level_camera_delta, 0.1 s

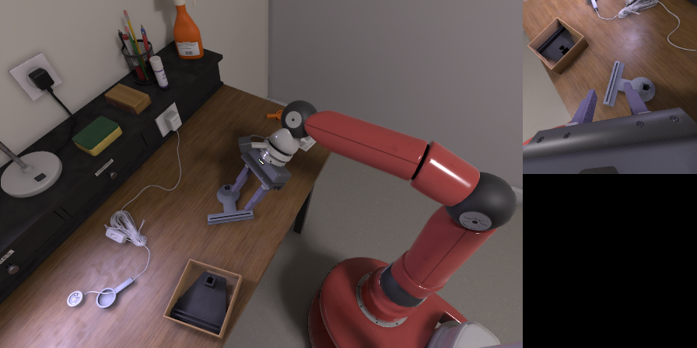R -48 584 352, -55 76 -36, -56 -1 83, 49. Camera 662, -1 81 58, 100 1 0

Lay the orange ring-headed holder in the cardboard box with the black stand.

R516500542500519501502
